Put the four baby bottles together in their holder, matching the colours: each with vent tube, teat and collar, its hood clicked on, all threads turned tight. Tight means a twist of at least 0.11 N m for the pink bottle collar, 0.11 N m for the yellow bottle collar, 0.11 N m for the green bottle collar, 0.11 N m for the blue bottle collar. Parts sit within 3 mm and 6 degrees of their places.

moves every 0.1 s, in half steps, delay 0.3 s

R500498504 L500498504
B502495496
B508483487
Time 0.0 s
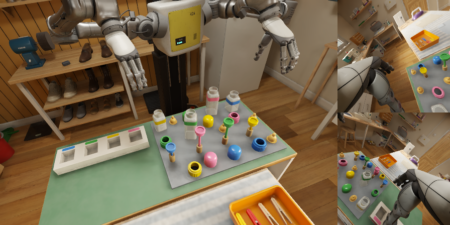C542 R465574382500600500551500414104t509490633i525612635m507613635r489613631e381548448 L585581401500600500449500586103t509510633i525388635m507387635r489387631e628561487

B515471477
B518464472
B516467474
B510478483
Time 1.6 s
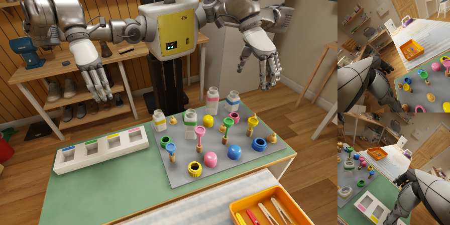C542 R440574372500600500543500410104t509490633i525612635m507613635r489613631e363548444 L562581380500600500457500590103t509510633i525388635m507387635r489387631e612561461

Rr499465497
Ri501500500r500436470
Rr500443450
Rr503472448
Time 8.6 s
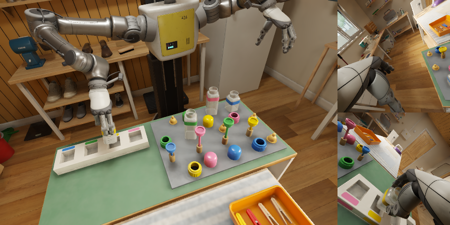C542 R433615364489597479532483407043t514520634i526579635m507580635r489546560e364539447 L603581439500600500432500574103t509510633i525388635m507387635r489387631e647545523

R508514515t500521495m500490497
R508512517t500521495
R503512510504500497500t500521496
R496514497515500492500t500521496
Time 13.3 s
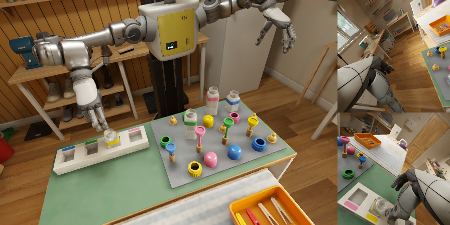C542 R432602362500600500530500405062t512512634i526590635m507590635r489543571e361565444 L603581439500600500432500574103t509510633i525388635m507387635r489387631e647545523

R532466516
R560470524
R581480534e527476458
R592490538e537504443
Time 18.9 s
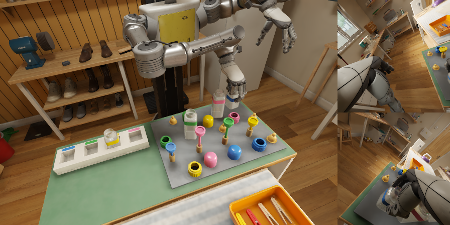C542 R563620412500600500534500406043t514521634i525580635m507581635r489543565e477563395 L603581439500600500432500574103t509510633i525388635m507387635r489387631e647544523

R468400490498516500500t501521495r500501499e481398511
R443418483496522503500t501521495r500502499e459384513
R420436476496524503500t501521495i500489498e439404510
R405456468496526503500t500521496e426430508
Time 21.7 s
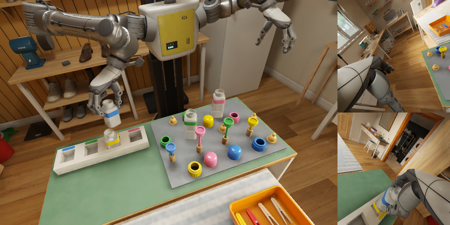C542 R433597366493599485426484435043t514521634i526580635m507581635r489547560e379532428 L603581439500600500433500574103t509510633i525388635m507387635r489387631e647544523

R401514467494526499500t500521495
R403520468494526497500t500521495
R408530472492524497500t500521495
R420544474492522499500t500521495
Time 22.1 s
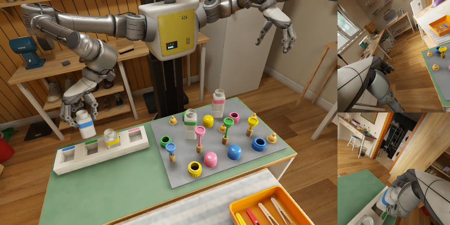C542 R414600359491598482416483449043t514521634i526580635m507581635r489547560e374534433 L603581439500600500433500574103t509510633i525388635m507387635r489387631e647544523

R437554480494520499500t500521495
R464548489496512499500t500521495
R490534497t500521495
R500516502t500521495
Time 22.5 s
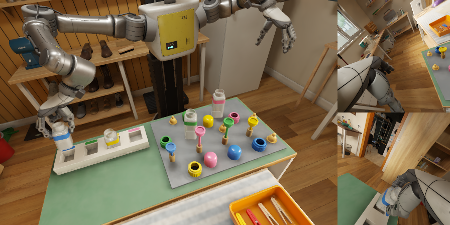C542 R392609351489597479407483468043t514521634i526580635m507581635r489547560e371536435 L603581439500600500432500574103t509510633i525388635m507387635r489387631e647544523

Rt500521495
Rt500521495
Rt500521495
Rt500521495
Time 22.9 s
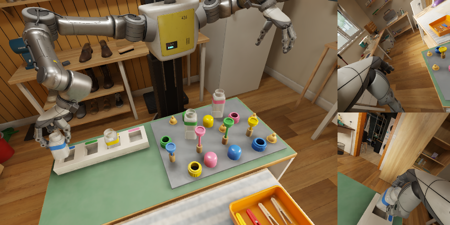C542 R389615350489597479406483471043t514521634i526580635m507581635r489547560e372537434 L603581439500600500433500574103t509510633i525388635m507387635r489387631e647544523

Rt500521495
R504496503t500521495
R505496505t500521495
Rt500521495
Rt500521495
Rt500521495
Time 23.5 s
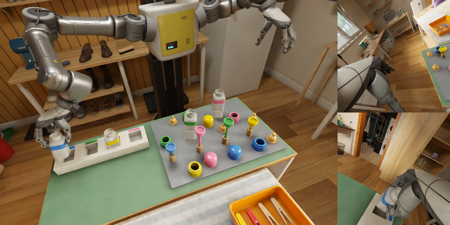C542 R389615350489597479406483471043t514521634i526580635m507581635r489547560e372538434 L603581439500600500432500574103t509510633i525388635m507387635r489387631e647544523

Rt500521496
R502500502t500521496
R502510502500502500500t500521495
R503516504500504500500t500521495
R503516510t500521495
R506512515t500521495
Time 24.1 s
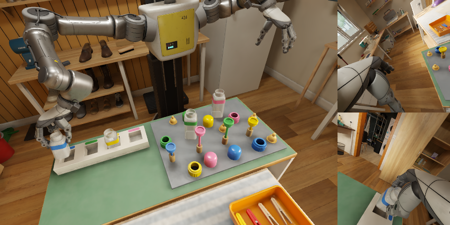C542 R390616350489597479406483471043t514521634i526580635m507581635r489547560e372538433 L603581439500600500432500574103t509510633i525388635m507387635r489387631e647544523

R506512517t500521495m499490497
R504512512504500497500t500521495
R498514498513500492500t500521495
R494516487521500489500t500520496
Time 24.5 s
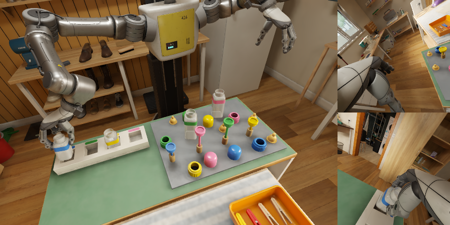C542 R390619352489597479405483473043t514521634i526580635m507581635r489547560e373538433 L603581439500600500432500574103t509510633i525388635m507387635r489387631e647544523

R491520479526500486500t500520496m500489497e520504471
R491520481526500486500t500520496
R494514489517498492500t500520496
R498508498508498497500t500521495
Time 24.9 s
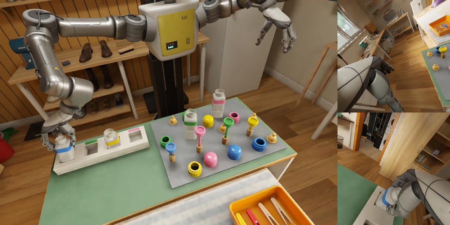C542 R390623351493599487405490472043t514522634i526580635m507581635r489547560e374539431 L603581439500600500432500574103t509510633i525388635m507387635r489387631e647544523

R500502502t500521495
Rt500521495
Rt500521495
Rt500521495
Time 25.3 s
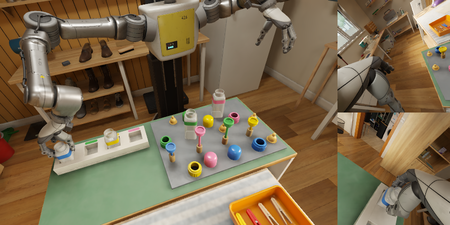C542 R389627349500600501404500470043t514521634i526580635m507581635r489547560e376540427 L603581439500600500433500574103t509510633i525388635m507387635r489387631e647544523

R500498502t500513498i499494499m499494498
Rt500502500i500499500m500499500
R500496502t500499500i500501500m500501500
hold
Ri500501500m500501500
Rt500500499i500501500
R501492504t500497500i500504500m500504500
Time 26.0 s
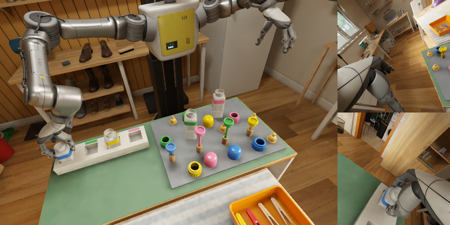C542 R389627349500600501404500470048t513518634i526582635m507583635r489547560e377540427 L603581439500600500433500574103t509510633i525388635m507387635r489387631e647544523

R503480504t499493500i500507500m500508500r500498504
R509462505500498500500r500499505
R523440507500490500500i499504500m500503500r500499506
R546428510500482500500t500499500i499501500r500499506
R569432515500478500500r500499505
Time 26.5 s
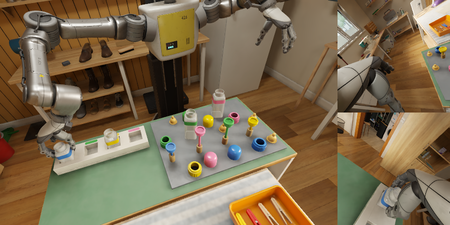C542 R389624349500600501405500470058t513514634i526588635m507589635r489546563e376539428 L603581439500600500432500574103t509510633i525388635m507387635r489387631e647544523

R585446519500476500500r500499504
R595460520500474500500r500499502
R600470521500472498500t500498500i500502500m499502500
R602476523502474498500
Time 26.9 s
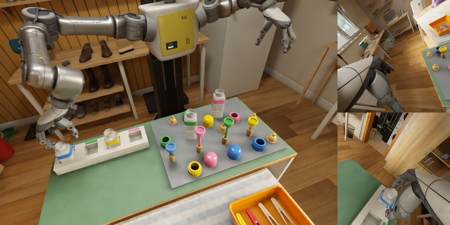C542 R398612351500600500408500460062t512512634i526590635m507590635r489544569e375537431 L603581439500600500432500574103t509510633i525388635m507387635r489387631e647544523

R602484523502474500500
R604486523500474500500e534492465
R604488523500474498500e539492463
R604488523500474498500e541490462
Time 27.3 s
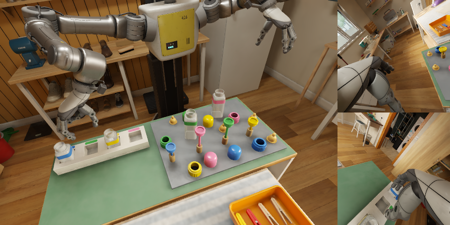C542 R422605355500600500420500440065t512510634i526591635m507592635r489543571e379535426 L603581439500600500432500574103t509510633i525388635m507387635r489387631e647544523

R602488523500474500500e545494460
R602488523502474500500
R602488521502474500500
R604488523500474498500
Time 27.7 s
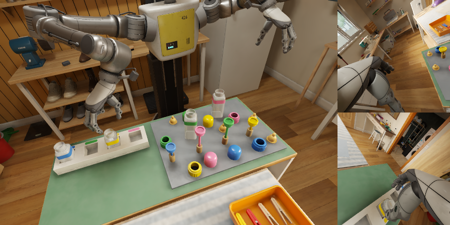C542 R444602360500600500433500426065t512510634i526591635m506592635r489543571e388533418 L603581439500600500432500574103t509510633i525388635m507387635r489387631e647544523

R604488523500474498500
R602488523500474498500
R600488523500474498500e568492465
R602488523500472500500
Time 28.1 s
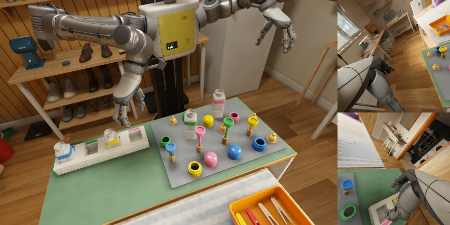C542 R467600364500600500449500414065t512510634i526591635m506592635r489543571e400532409 L603581439500600500432500574103t509510633i525388635m507387635r489387631e647544523

R602490521500472500500
R602492521500474498500
R598498521500476498500
R585512519500480498500
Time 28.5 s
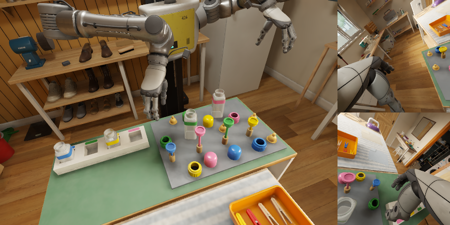C542 R486598368499600500465500406065t512510634i526591635m506592635r489543571e411531404 L603581439500600500432500574103t509510633i525388635m507387635r489387631e647544523

R565522516500484498500
R534526510
R508522503
hold
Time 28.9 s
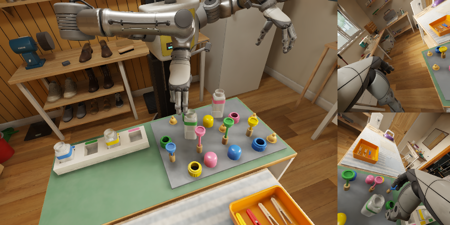C542 R509600373499600500483500401065t512510634i526591635m506592635r489543571e429532397 L603581439500600500432500574103t509510633i525388635m507387635r489387631e647544523

R496502503
hold
hold
hold
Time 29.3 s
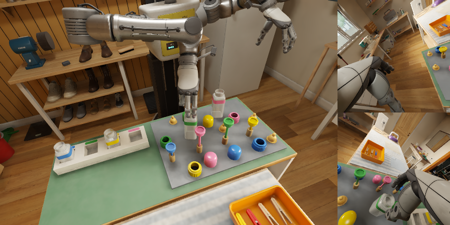C542 R512603373500600500485500401065t512510634i526591635m506592635r489543571e430534397 L603581439500600500433500574103t509510633i525388635m507387635r489387631e647544523

hold
R496498501
hold
hold
R498500502
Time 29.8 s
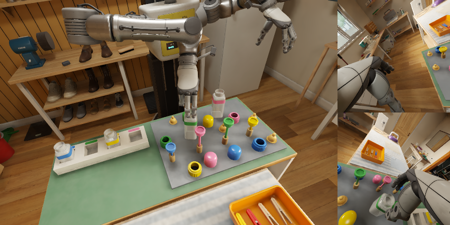C542 R512603373500600500485500401065t512510634i526591635m506592635r489543571e430534397 L603581439500600500432500574103t509510633i525388635m507387635r489387631e647544523

hold
hold
R496510503
R496524503500498500500t500502500i500499500m500499500
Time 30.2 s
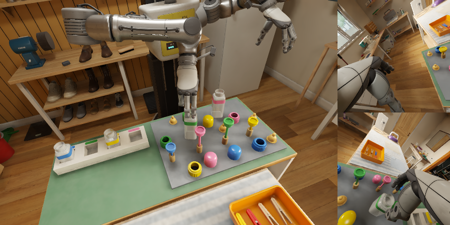C542 R512604373500600500485500401065t512510634i526591635m506592635r489543571e430534397 L603581439500600500432500574103t509510633i525388635m507387635r489387631e647544523

R496542503t501505500i500496500m500495500
R498554500500498500500t501508500i500492500m500492500e511520492
R498550502t502510500i500490500m500490500e511522492
R498538502t502510500i500489500m500490500
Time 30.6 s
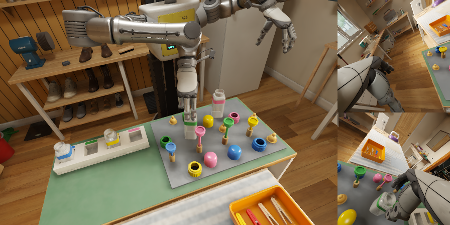C542 R511609373500600500486500401062t512512634i526590635m506590635r489543571e430537396 L603581439500600500433500574103t509510633i525388635m507387635r489387631e647544523

R496522503t500503500i500498500m500498500
Rt500510498i499497499m500496498r500500497
R498502502t501519496i499493498m500493497
Rt501520496i499491498m500491497r500500497
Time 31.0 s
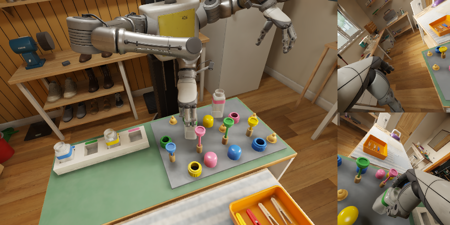C542 R511617373500600500487500401046t513519634i526581636m506582636r489543571e431540395 L603581439500600500432500574103t509510633i525388635m507387635r489387631e647544523

Rt501520496i499489498m500489497r500500497
R498488500t501520496m500489498r500500497
R494474501t501520496r500500497
R471454496500508502500t501520496r500501497
R444442491501518504500t501520496r500501497
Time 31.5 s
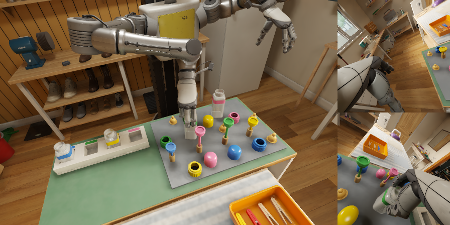C542 R511618373500600500487500401044t514521633i525581635m507581635r489544567e431540395 L603581439500600500432500574103t509510633i525388635m507387635r489387631e647544523

R423442486503524504500t501520496r500501497
R409448484503528506500t501520496i499490499
R403454481503532508500t501520496r500501498
R401456481501532508500t501520496r500502499
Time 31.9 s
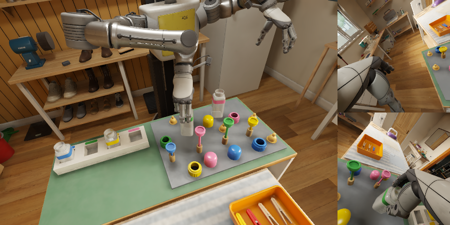C542 R503608372498600501478500402043t514521634i525581635m507581635r489545563e423535398 L603581439500600500433500574103t509510633i525388635m507387635r489387631e647544523

R401456481501532508500t501521496
R401456481501532510500t501521496
R399460481501532510500t501520496e457484528
R399462481501530508500t501520495e460484530
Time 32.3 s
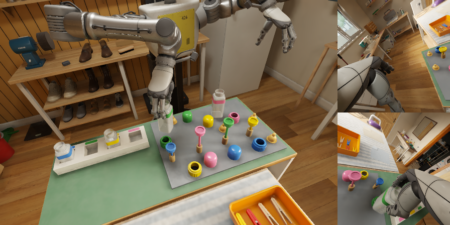C542 R482598367495600503457500410043t514521634i525581635m507581635r489546560e410531404 L603581439500600500432500574103t509510633i525388635m507387635r489387631e647544523

R399464481499530508500t501520495
R399466481499532510500t501520496
R397472481499532510500t501520496
R396480479499530510500t501520496
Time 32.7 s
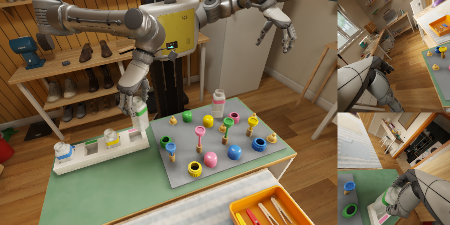C542 R461590363490599506437498422043t514521634i525581635m507581635r489547560e400528411 L603581439500600500433500574103t509510633i525388635m507387635r489387631e647544523

R394490480497530510500t501520496
R394502480497532510500t500520496
R401524481497532510500t500520496
R413548483497530510500t500520496
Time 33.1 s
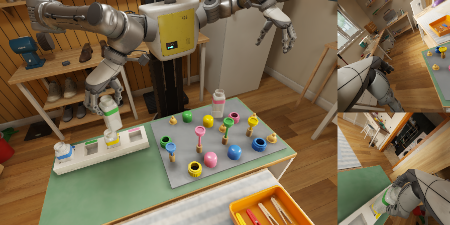C542 R441585359486599508423494437043t514521634i525581635m507581635r489547560e393528416 L603581439500600500433500574103t509510633i525388635m507387635r489387631e647544523

R436570488497526510500t500520496
R461582493497524510500t500520496
R482568498497516506500t500520495
R494544501t500520495e512510486
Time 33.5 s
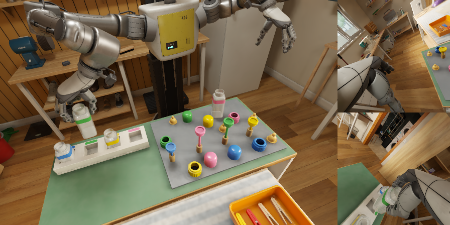C542 R418592354481598511410487459043t514521634i525581635m507581635r489547560e388533418 L603581439500600500432500574103t509510633i525388635m507387635r489387631e647544523

R501520504t500520496
R501504504498500500500t500520496
R501498504t500520496
Rt500520496
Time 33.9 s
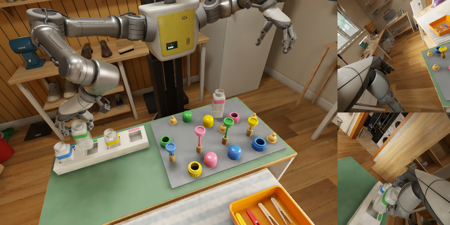C542 R414605353478597512407483468043t514521634i525581635m507581635r489547561e390536415 L603581439500600500433500574103t509510633i525388635m507387635r489387631e647544523

Rt500520496
Rt500520496
Rt500520496
R503496504t500520495
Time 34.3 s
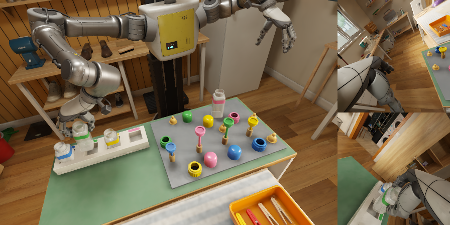C542 R414606353478597511407483468043t514521634i525581635m507581635r489547560e390536415 L603581439500600500432500574103t509510633i525388635m507387635r489387631e647544523

Rt500520495
Rt500520496
Rt500520496
Rt500520496
R501500504t500520496
R501510504t500520496i500490498
R502516502t500520496
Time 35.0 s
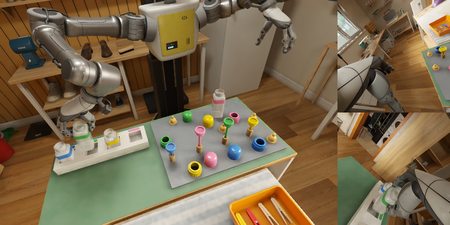C542 R414606353478597511407483468043t514521634i525581635m507581635r489547560e390536415 L603581439500600500432500574103t509510633i525388635m507387635r489387631e647544523

R508516499t500520495
R512514496t500521495i499491498
R511512494t500521495
R506512497497500496500t500520495
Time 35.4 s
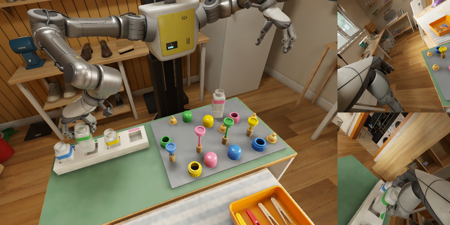C542 R415609353478597511407483468043t514521634i526580635m507581635r489547560e391537414 L603581439500600500432500574103t509510633i525388635m507387635r489387631e647544523

R491512507494500487500t500520496
R478514515489500479500t500520496
R470516520486500474500t500520496
R470516520486500474500t500520496
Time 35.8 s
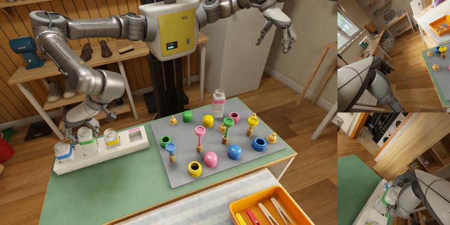C542 R416612352480598510407484468043t514521634i526581635m507581635r489547560e392538413 L603581439500600500433500574103t509510633i525388635m507387635r489387631e647544523

R481514513489500481500t500521496
R493510507t500521496
Rt500521496
Rt500521495
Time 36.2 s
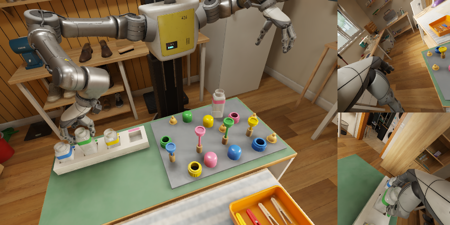C542 R410616355499600500405499469043t514521634i526580635m507581635r489547560e380538424 L603581439500600500432500574103t509510633i525388635m507387635r489387631e647544523

R501498504500500498500t500520495
Rt500520495
Rt500520495
Rt500520496
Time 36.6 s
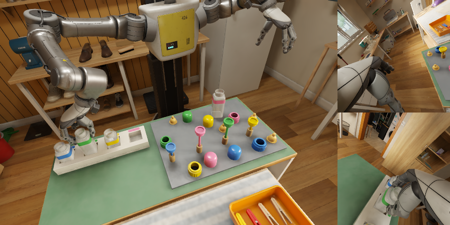C542 R411617355500600500405500469043t514521634i526580635m507581635r489547560e380538424 L603581439500600500432500574103t509510633i525388635m507387635r489387631e647544523

R500498502500500502500t500518497i499492499m499492498
Rt500507499i500497500m500496499
R500496502t500500499i500501500m501500500
Rt500499500m500501500
Ri500501500
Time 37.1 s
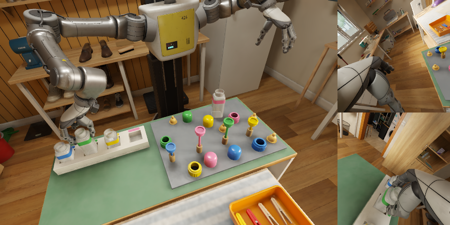C542 R410617355500600500405500469044t514521634i526581635m507581635r489547560e380538424 L603581439500600500432500574103t509510633i525388635m507387635r489387631e647544523

Ri500501500m500501500
Rt500499500i500502500m500502500
R500486502t499495500i500505500m500506500r500499502
R503470504t499493500i499506500m500507500r500498505
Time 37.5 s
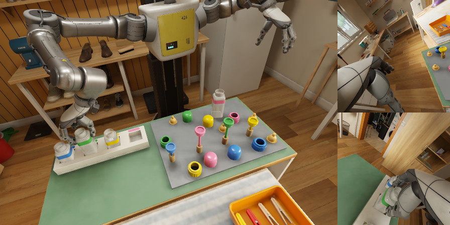C542 R410617355500600500405500469048t513518634i526582635m507583635r489547560e380538424 L603581439500600500433500574103t509510633i525388635m507387635r489387631e647544523

R513446506500492500500t499495500m500505500r500499506
R528424512500484500500m500501500r500499506
R551420521500480500500i500501500r500499505
R572430529500476500500r500499504
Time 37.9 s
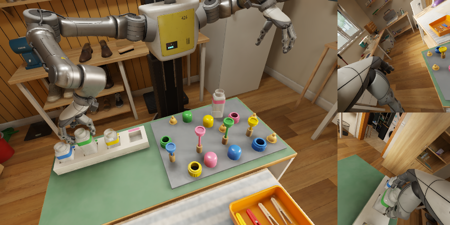C542 R410614355500600500405500469057t513514634i526587635m507588635r489545563e379537425 L603581439500600500432500574103t509510633i525388635m507387635r489387631e647544523

R589446533500474500500
R597462534500474500500i500501500m500501500e529480476
R602476537500474500500t500498500i500502500m500502500e538484467
R604484539502474500500e541490462
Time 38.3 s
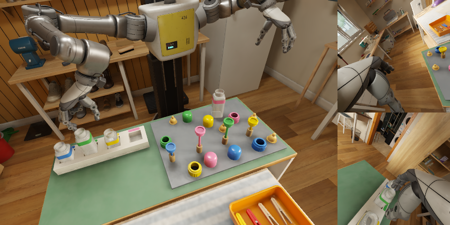C542 R423597360500600500412500453061t512512634i526589635m507589635r489544570e380533426 L603581439500600500432500574103t509510633i525388635m507387635r489387631e647544523

R604492539502474500500e547490460
R604496539502474498500e553492457
R602498539500474498500
R602502537500474500500
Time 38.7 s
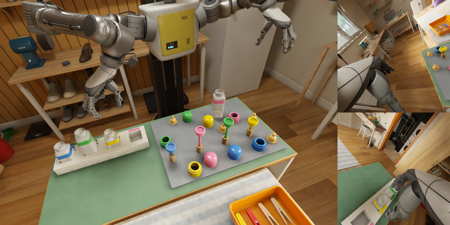C542 R442593367499600500421499439064t512511634i526591635m507591635r489544571e386530421 L603581439500600500432500574103t509510633i525388635m507387635r489387631e647544523

R604502539502474500500
R604502539502474498500
R604502539500474498500e580494461
R602504537500474498500e584492465
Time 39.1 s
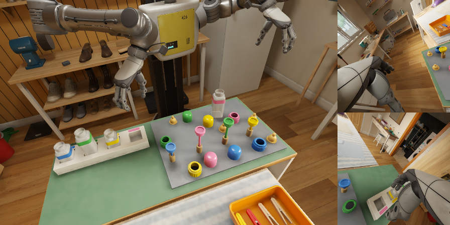C542 R465593374499600499435499424065t512510634i526591635m507591635r489544571e398529412 L603581439500600500432500574103t509510633i525388635m507387635r489387631e647544523

R602504539500474500500
R602502539500474500500
R602502537502474498500
R602502537502474498500
